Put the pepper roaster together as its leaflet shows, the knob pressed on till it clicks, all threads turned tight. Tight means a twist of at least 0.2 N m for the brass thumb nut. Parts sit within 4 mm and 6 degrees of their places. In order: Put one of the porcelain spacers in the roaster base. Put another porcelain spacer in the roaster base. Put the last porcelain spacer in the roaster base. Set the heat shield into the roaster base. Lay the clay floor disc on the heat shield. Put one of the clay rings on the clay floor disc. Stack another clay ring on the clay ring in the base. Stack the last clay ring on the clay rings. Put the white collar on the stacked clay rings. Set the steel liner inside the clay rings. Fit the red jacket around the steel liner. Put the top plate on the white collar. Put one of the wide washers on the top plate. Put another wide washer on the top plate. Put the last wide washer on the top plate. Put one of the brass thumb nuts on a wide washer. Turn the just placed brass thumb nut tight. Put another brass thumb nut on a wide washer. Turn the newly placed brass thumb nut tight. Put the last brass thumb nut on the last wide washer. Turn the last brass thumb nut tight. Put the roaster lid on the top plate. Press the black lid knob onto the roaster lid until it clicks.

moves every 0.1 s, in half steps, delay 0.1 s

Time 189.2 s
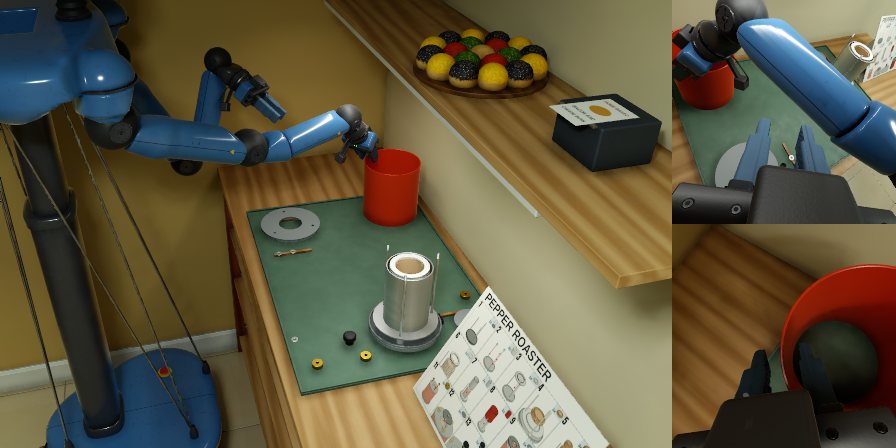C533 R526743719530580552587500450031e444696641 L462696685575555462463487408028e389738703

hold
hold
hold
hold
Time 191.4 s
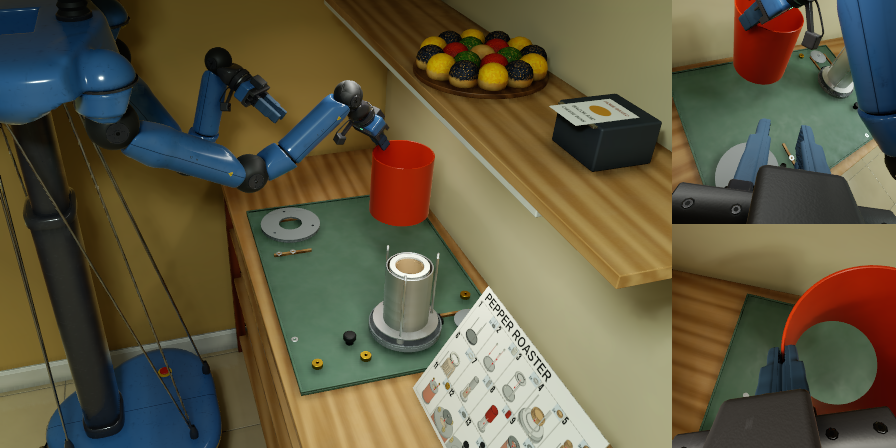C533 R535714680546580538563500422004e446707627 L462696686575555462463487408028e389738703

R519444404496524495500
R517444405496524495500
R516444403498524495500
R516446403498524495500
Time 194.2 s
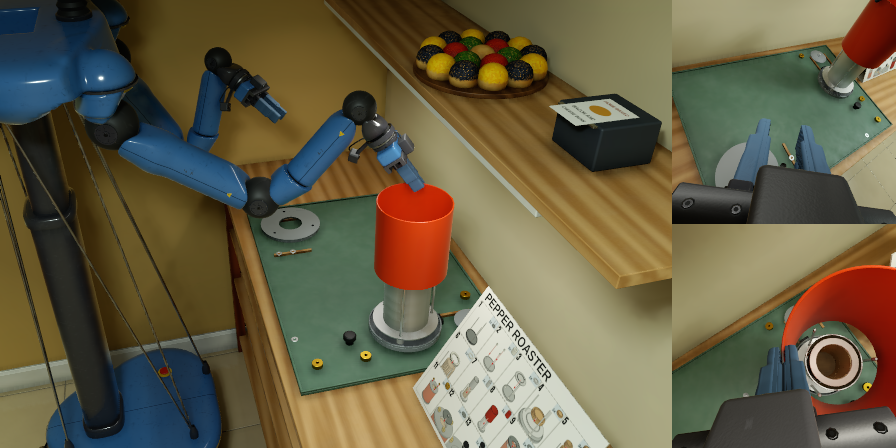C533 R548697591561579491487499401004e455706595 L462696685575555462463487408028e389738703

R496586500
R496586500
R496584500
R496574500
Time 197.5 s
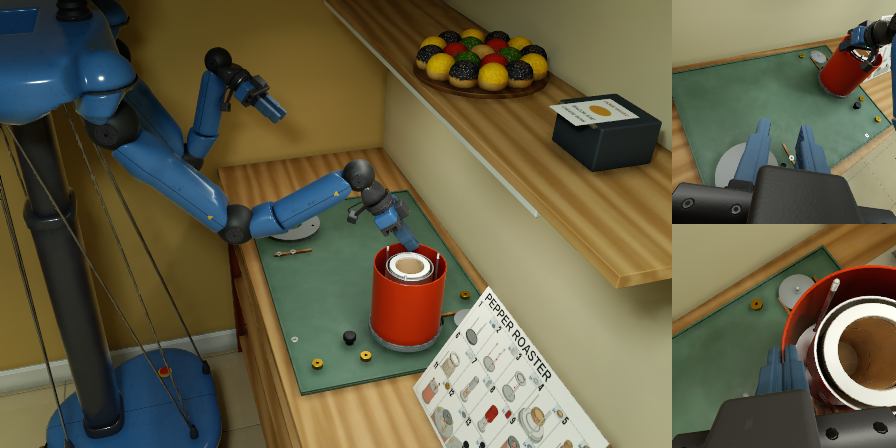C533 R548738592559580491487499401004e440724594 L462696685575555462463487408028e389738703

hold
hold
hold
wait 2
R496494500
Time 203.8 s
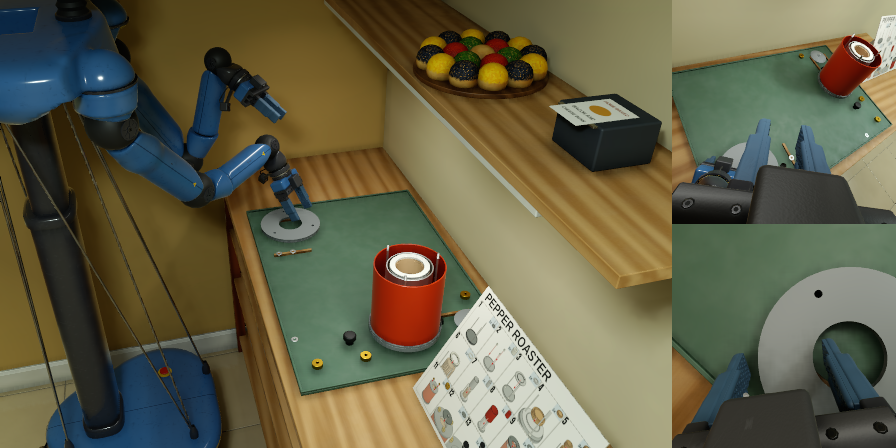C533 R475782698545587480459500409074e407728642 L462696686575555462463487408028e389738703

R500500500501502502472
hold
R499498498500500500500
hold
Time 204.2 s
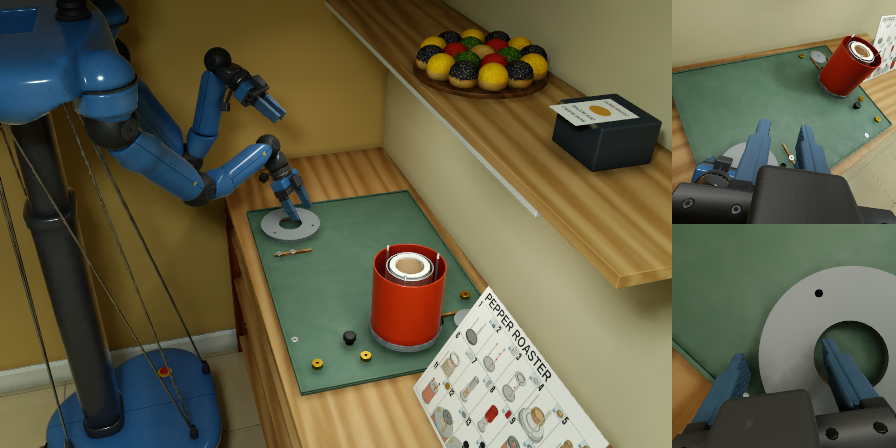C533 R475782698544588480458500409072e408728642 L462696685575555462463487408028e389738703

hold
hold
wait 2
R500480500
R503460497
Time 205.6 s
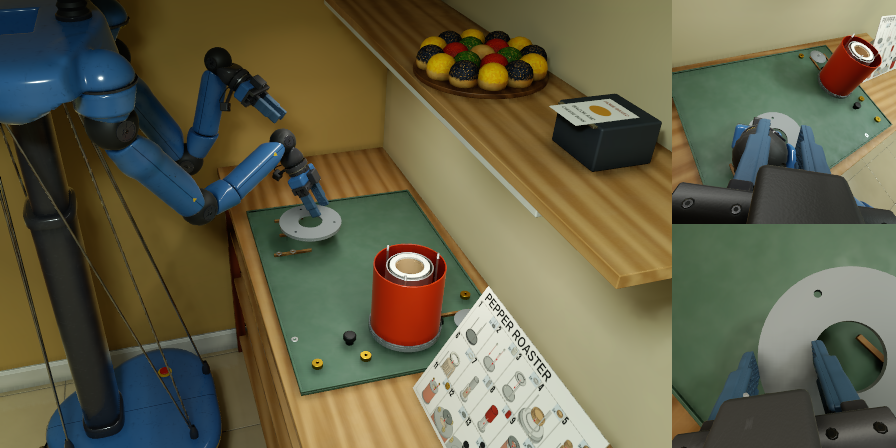C533 R491766676547587484467500406055e411734629 L462696685575555462463487408028e389738703

R551444423496492500500
R551440423496492500500
R551436423496492500500
R549436423496492500500
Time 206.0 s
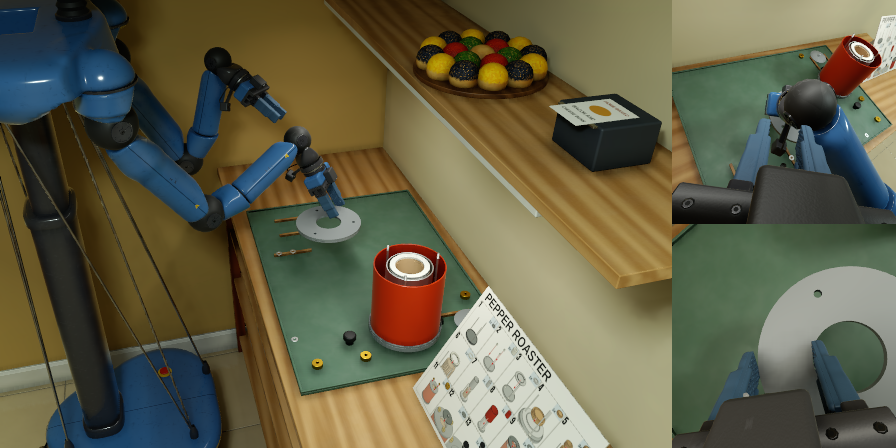C533 R503754658548587485473498404055e417734622 L462696686575555462463487408028e389738703

R548436426496490500500
R547434424496490500500
R546436422496492500500
R548436422496492500500
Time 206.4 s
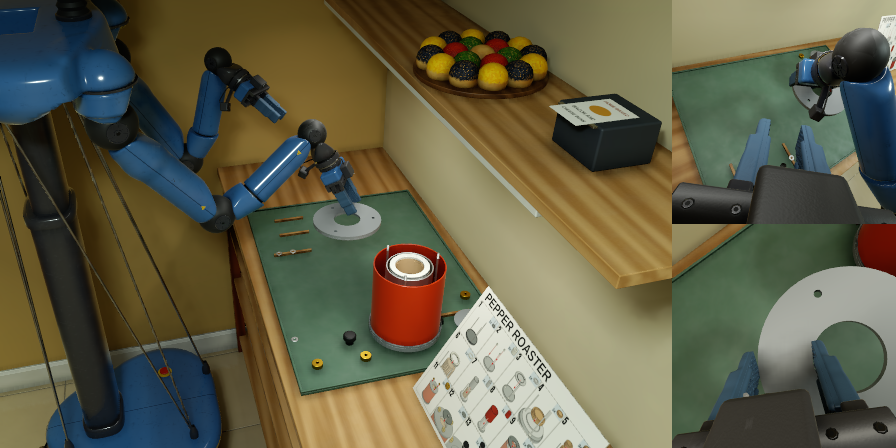C533 R514740641549586487481496402055e425731617 L462696685575555462463487408028e389738703

R548440422496492500500
R548446417496492500500
R549456414497492499500
R550466410500492500500
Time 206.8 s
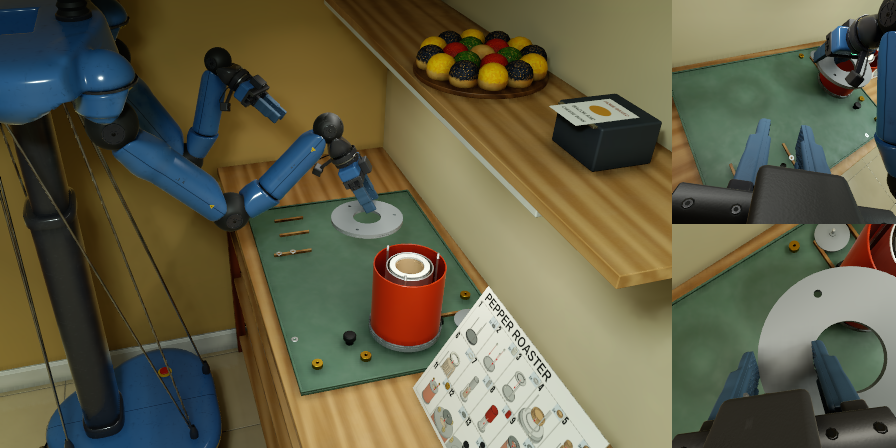C533 R525728623549586489488494401055e436725611 L462696685575555462463487408028e389738703

R551476407500490500500
R550484406502490499500
R546494407503492501500
R544502412503492503500
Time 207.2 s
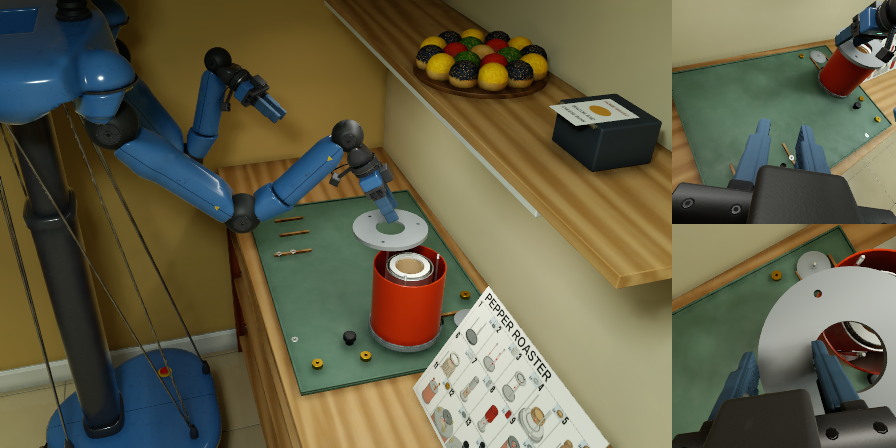C533 R537723603550587494495496400055e444720599 L462696685575555462463487408028e389738703

R534512430505494502500
R521518453504496500500
R510512478
R500500496
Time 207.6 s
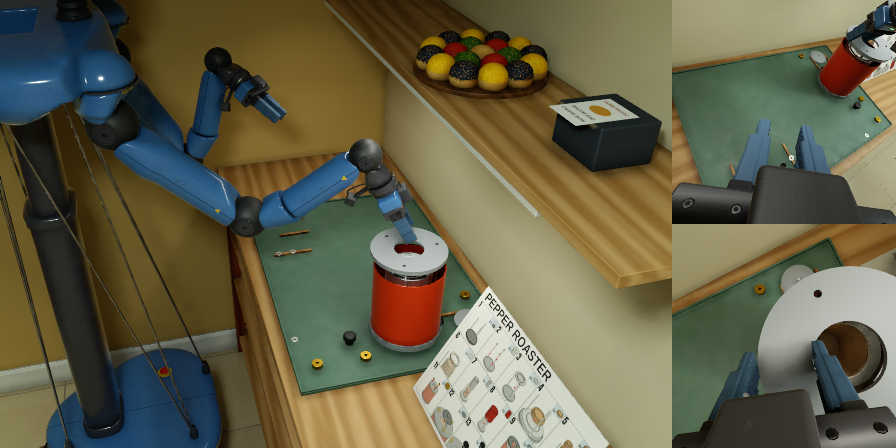C533 R545726587548587501501501400055e448715589 L462696685575555462463487408028e389738703

R496496502
hold
hold
hold
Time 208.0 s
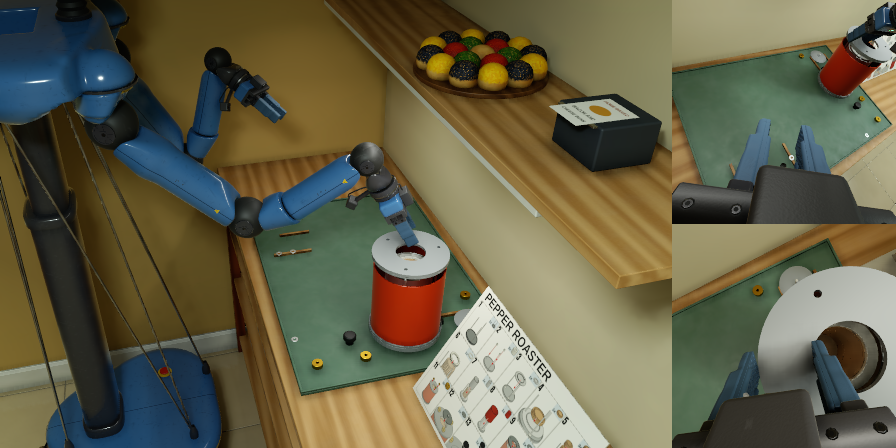C533 R545726587549587501501500400055e448715589 L462696686575555462463487408028e389738703

R497500499
R498504501
R500506500
R500506500496500502500
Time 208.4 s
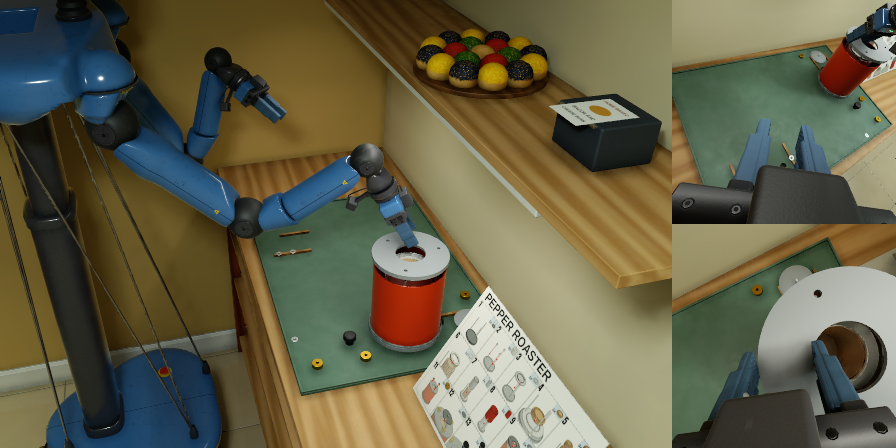C533 R545727586549587501501501400055e448716589 L462696685575555462463487408028e389738703

R500506500
R500504500
R498506501
R497506499
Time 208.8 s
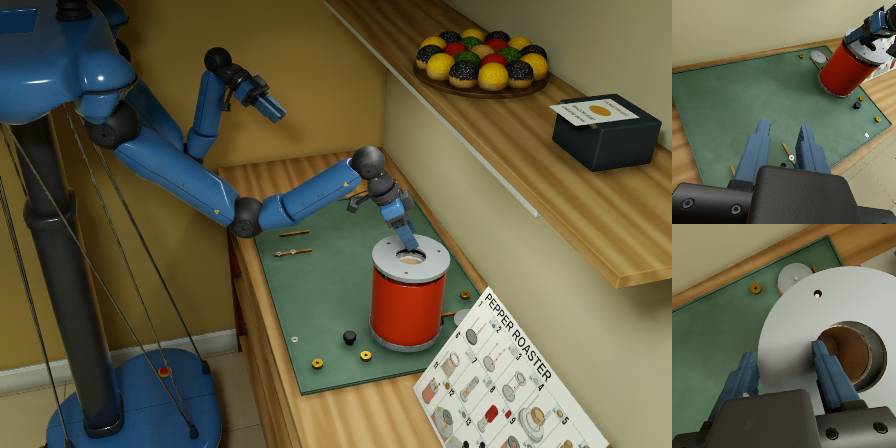C533 R546729587548588500501500400055e448716589 L462696685575555462463487408028e389738703

R497506499
R498506501
R498506501
R498508501
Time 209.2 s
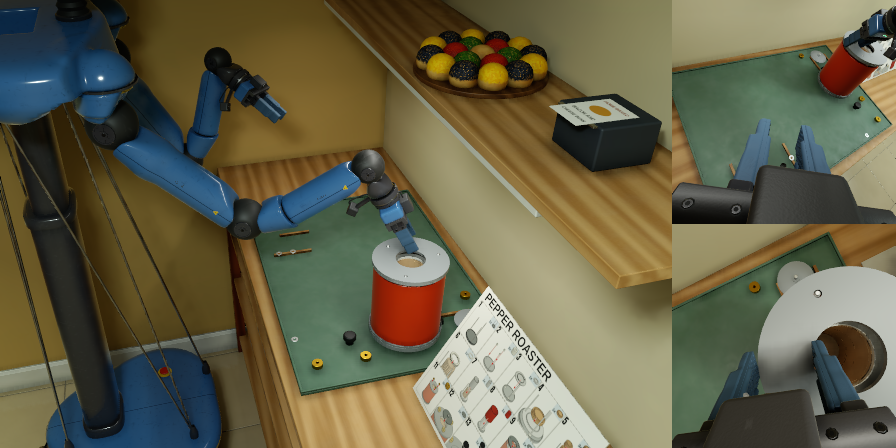C533 R546731587548588500501500400055e447717589 L462696685575555462463487408028e389738703

R498508501
R498508501
R498508501
hold
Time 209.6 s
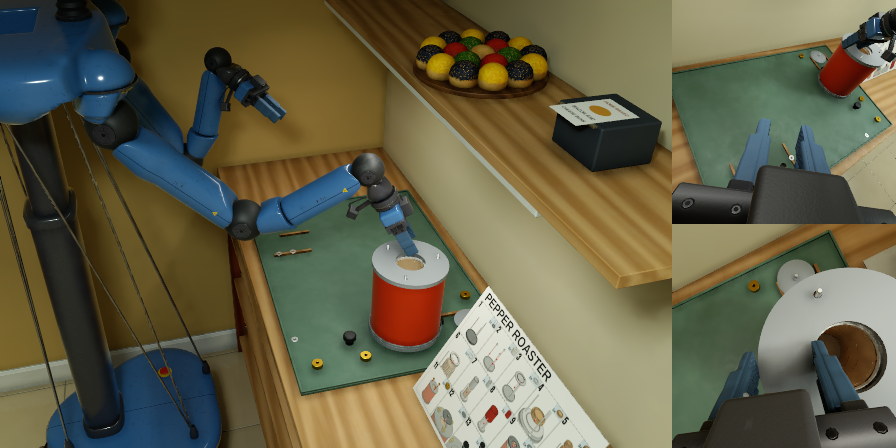C533 R546734587548588500501500400055e446718590 L462696685575555462463487408028e389738703

R498500501500500500500
hold
hold
R500498500
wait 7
R500500500500500500512
hold
hold
hold
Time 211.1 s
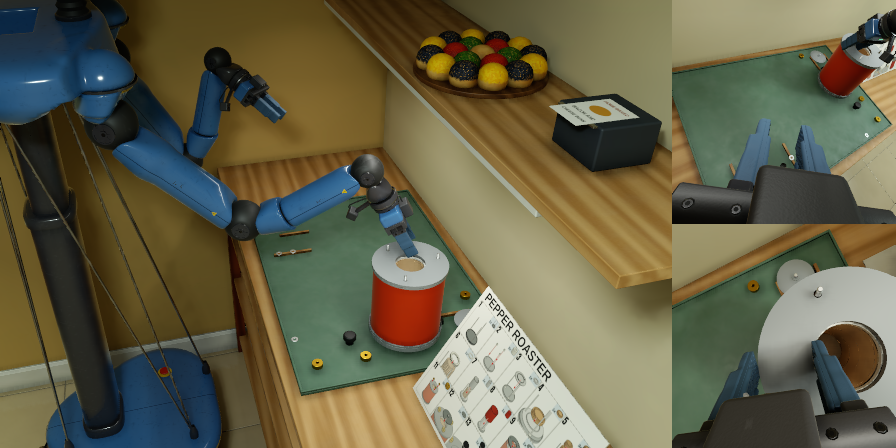C533 R546734587548588499500499400055e446718590 L462696685575555462463487408028e389738703

hold
hold
R498496501
R496482502
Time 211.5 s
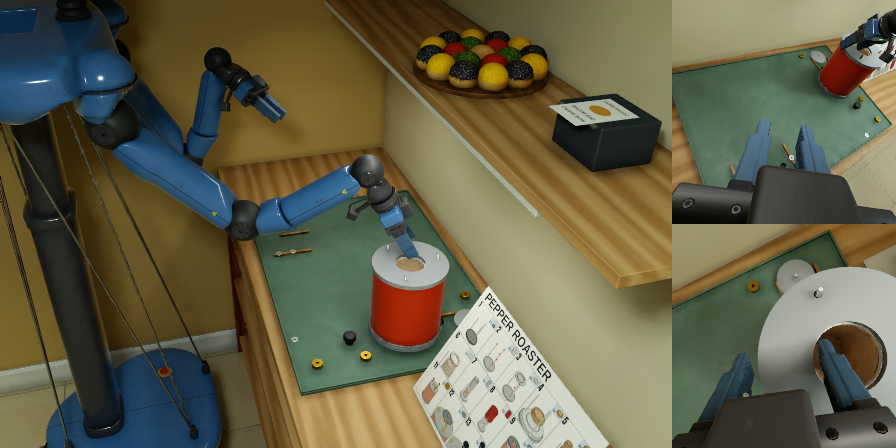C533 R546734587548588500501499400067e446718590 L462696685575555462463487408028e389738703

R494468507
R483466521
R470472540501498502500
R451488557
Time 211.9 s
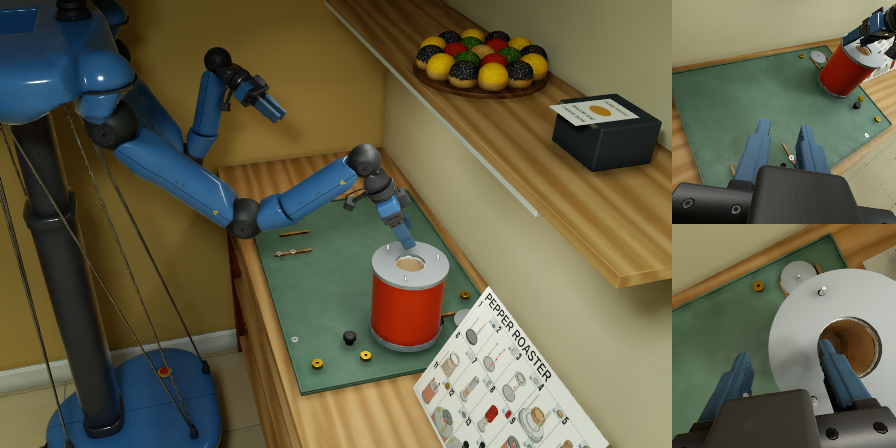C533 R543728590548588500501499400067e446717591 L462696685575555462463487408028e389738703

R436502568501498502469
R427518567501496502500
R423530563
R420540557499498503500
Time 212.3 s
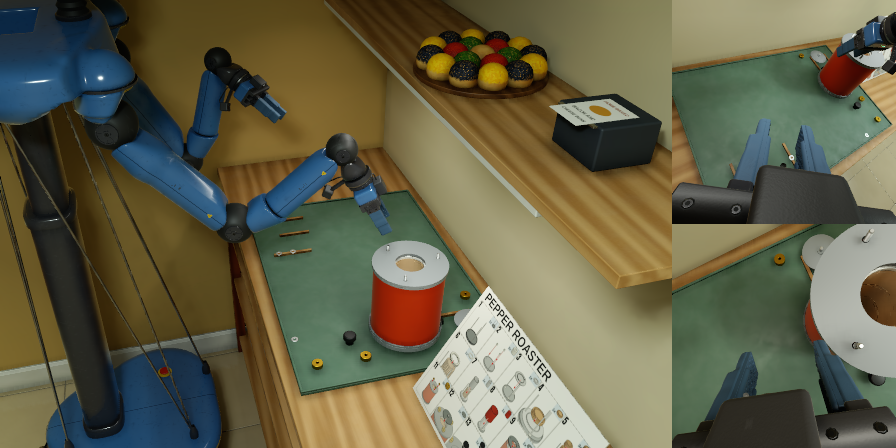C533 R529730604547588501503500400051e439725597 L462696686575555462463487408028e389738703

R421546553500498504500
R422548552502496504500
R422548550501496502500
R421550548499496503500
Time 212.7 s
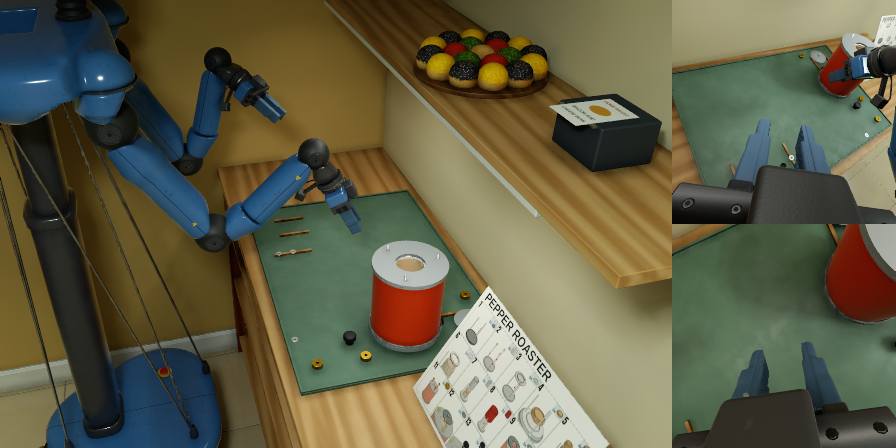C533 R511740616546589502505500400036e425735601 L462696685575555462463487408028e389738703

R421550548
R421550548501496502500
R421548548501496502500
R421550548500496504500
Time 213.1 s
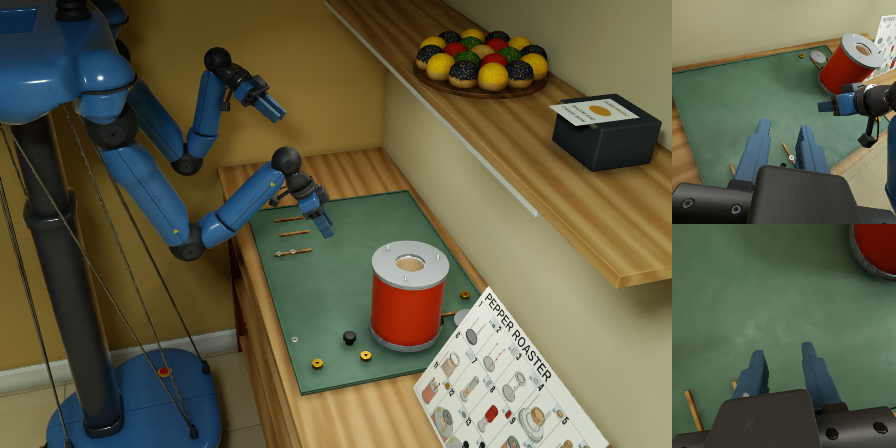C533 R494751627545589503508500400036e408743603 L462696686575555462463487408028e389738703

R420550547
R422550546501496502500
R422550546501496502500
R422548546501496502500
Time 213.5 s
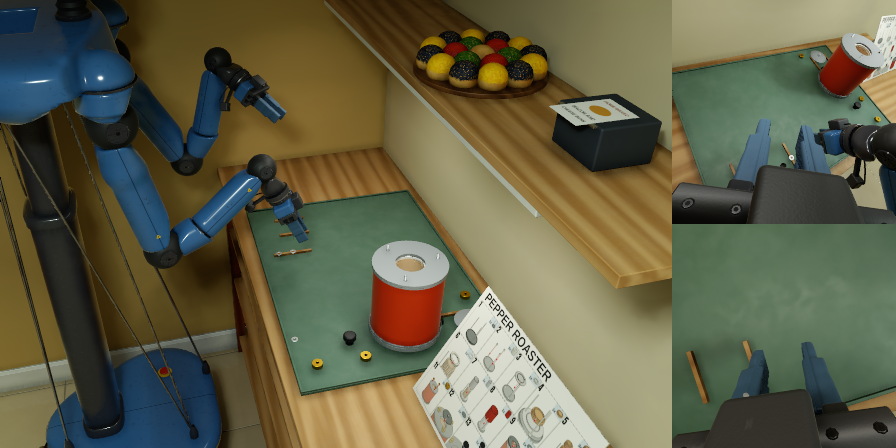C533 R476762638543590504510500401036e392747600 L462696686575555462463487408028e389738703

R426546544501496502500
R441538535501496502500
R458526523
R477514512
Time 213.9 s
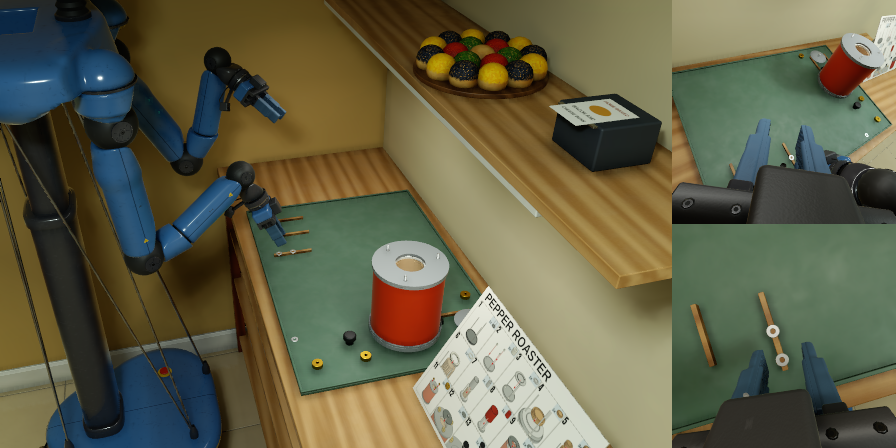C533 R462771646542590505513500401036e381749596 L462696685575555462463487408028e389738703

hold
hold
hold
R507512501
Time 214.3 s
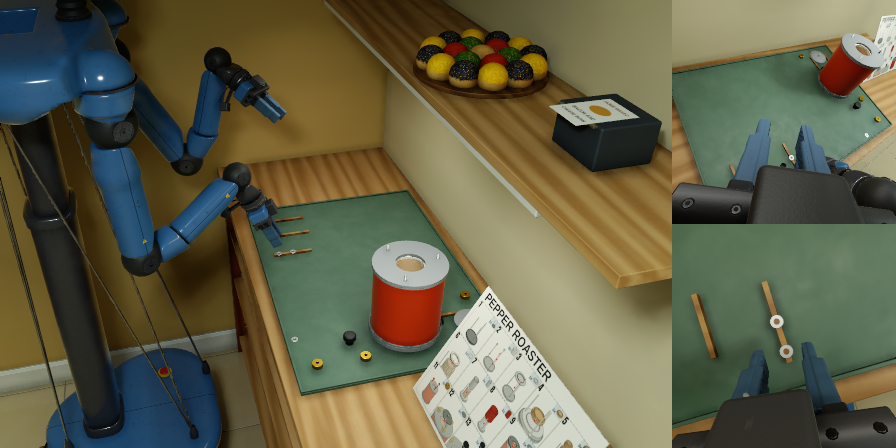C533 R460772647542591505513500401036e380749594 L462696685575555462463487408028e389738703

R514526502
R514534502
R512536501
R507532501
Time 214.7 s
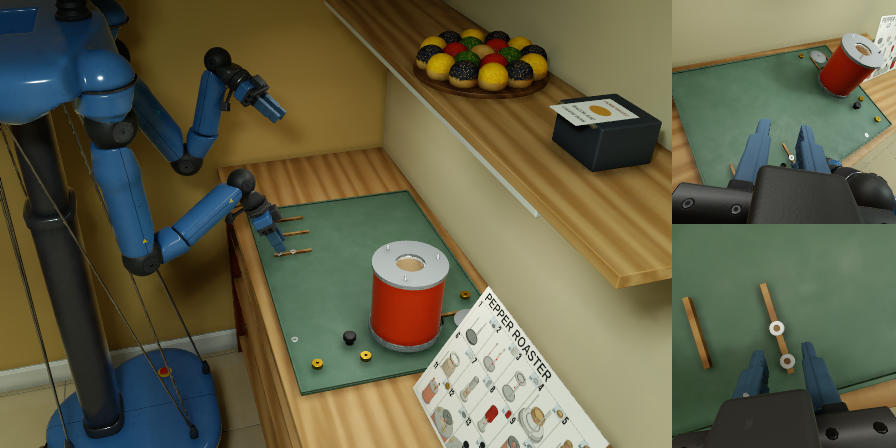C533 R463778648542591505513500401036e380749595 L462696685575555462463487408028e389738703

R503524501
R500514500
hold
hold
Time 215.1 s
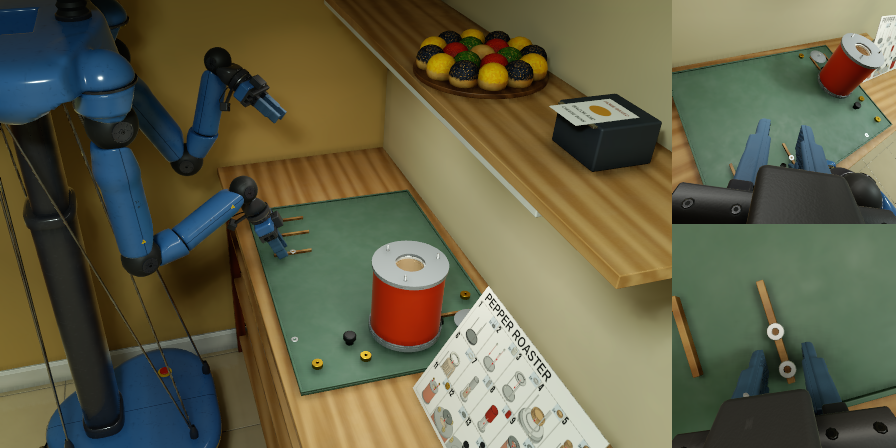C533 R463783648542591505513500401036e380749594 L462696685575555462463487408028e389738703

R499498498500500500474
hold
R500500500
hold
hold
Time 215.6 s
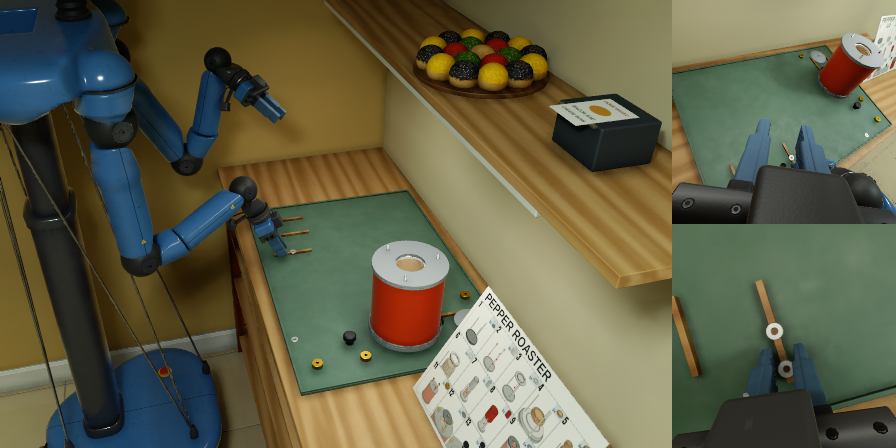C533 R463783648542591505513500401017e380749594 L462696685575555462463487408028e389738703

hold
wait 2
R502480499
R508458494
R528446483
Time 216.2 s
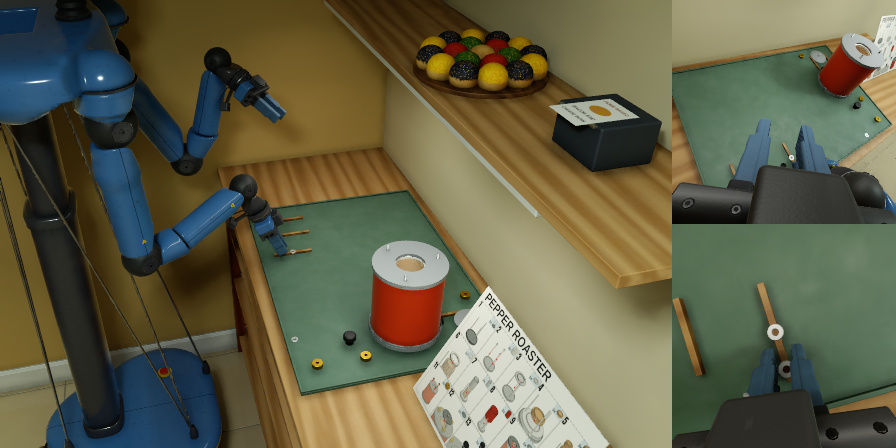C533 R464780648542591506513500401016e380749594 L462696685575555462463487408028e389738703

R548442470498502501500
R567442459
R577446452500504500500
R580448449500504500500
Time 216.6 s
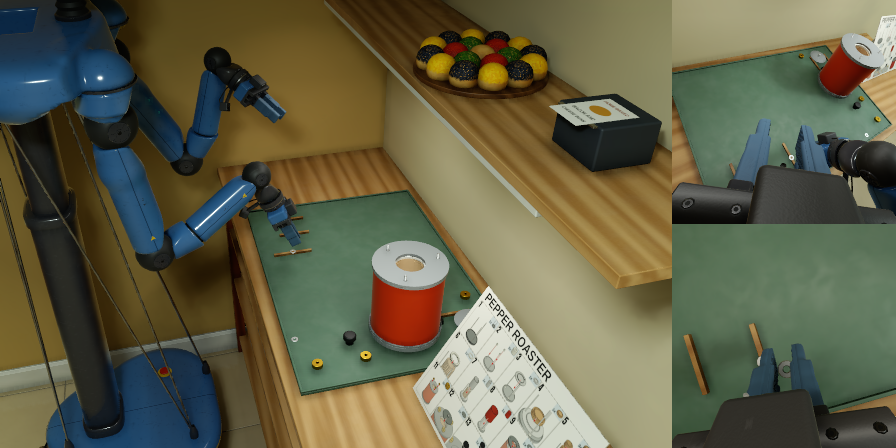C533 R475767640542591505512500401016e388748599 L462696686575554462463487408028e389738703

R581448446498504501500
R579448447
R580448449500504500500
R580450449500504500500
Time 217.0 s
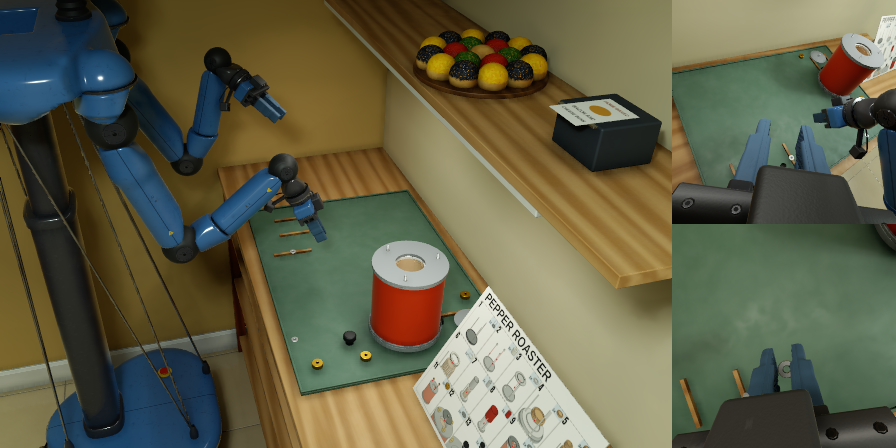C533 R493756629541591504509500400016e403744602 L462696685575555462463487408028e389738703

R581448446499504498500
R579448447
R579448447500504500500
R581448446
